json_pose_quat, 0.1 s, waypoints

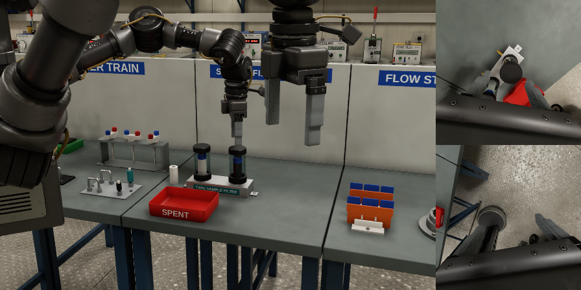R 467 -427 400, 0 0 -100, 0 -100 0, 110. L 651 216 179, 0 0 -100, -27 -96 1, 74. Base. Camera 125 -1021 591, 33 89 -31, 93 -36 -2
{"right": {"position": [0.467, -0.427, 0.400], "rotation": [0.000, -1.000, 0.000, 0.000], "gripper": 0.110}, "left": {"position": [0.651, 0.216, 0.179], "rotation": [0.002, 0.990, -0.138, -0.002], "gripper": 0.074}, "base": [0.000, 0.000, 0.000]}

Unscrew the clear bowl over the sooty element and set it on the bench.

{"right": {"position": [0.467, -0.427, 0.399]}, "left": {"position": [0.651, 0.214, 0.156], "rotation": [0.002, 0.991, -0.136, -0.001]}, "base": [0.000, 0.000, 0.001]}
